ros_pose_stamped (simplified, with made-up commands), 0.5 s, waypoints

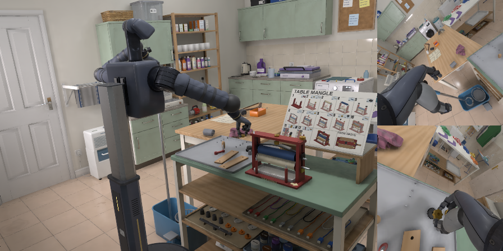R 639 -199 115, -4 1 -100, 96 -28 -4, 11, tips 15 29 124, 16 65 125, 7 45 63, -10 43 56, -22 42 51. L 411 346 512, 0 1 -100, -100 0 0, 75, tips 15 -2 125, 24 -92 125, 6 -92 126, -10 -40 66, -21 -40 59. Base. Camera -815 -1355 701, 63 73 -26, 74 -67 -8
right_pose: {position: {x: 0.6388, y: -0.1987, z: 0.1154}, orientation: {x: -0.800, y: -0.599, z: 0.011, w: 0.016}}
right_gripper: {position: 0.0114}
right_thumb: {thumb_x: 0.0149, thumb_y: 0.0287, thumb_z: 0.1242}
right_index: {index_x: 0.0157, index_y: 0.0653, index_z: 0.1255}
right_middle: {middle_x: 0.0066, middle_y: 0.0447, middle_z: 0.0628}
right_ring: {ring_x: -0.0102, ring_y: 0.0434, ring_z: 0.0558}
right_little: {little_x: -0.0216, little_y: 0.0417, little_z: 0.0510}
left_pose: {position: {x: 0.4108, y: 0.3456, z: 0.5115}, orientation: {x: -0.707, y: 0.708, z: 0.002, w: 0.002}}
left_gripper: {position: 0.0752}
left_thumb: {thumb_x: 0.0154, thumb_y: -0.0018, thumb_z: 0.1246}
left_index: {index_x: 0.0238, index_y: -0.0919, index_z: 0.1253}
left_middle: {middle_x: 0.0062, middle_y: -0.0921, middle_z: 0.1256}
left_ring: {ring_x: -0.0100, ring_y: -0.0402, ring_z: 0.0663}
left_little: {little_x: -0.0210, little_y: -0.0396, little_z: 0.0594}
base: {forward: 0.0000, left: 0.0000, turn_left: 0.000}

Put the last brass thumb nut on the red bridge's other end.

right_pose: {position: {x: 0.5776, y: -0.3115, z: 0.2172}, orientation: {x: -0.582, y: -0.811, z: 0.039, w: 0.052}}
right_gripper: {position: 0.0000}
right_thumb: {thumb_x: 0.0161, thumb_y: 0.0417, thumb_z: 0.1207}
right_index: {index_x: 0.0172, index_y: 0.0530, index_z: 0.1222}
right_middle: {middle_x: 0.0066, middle_y: 0.0448, middle_z: 0.0628}
right_ring: {ring_x: -0.0104, ring_y: 0.0429, ring_z: 0.0558}
right_little: {little_x: -0.0212, little_y: 0.0417, little_z: 0.0510}
left_pose: {position: {x: 0.4105, y: 0.3452, z: 0.5118}, orientation: {x: -0.706, y: 0.708, z: 0.002, w: 0.003}}
left_gripper: {position: 0.0754}
left_thumb: {thumb_x: 0.0154, thumb_y: -0.0017, thumb_z: 0.1246}
left_index: {index_x: 0.0238, index_y: -0.0919, index_z: 0.1252}
left_middle: {middle_x: 0.0062, middle_y: -0.0922, middle_z: 0.1256}
left_ring: {ring_x: -0.0100, ring_y: -0.0403, ring_z: 0.0660}
left_little: {little_x: -0.0214, little_y: -0.0395, little_z: 0.0587}
base: {forward: 0.0000, left: -0.0001, turn_left: 0.000}
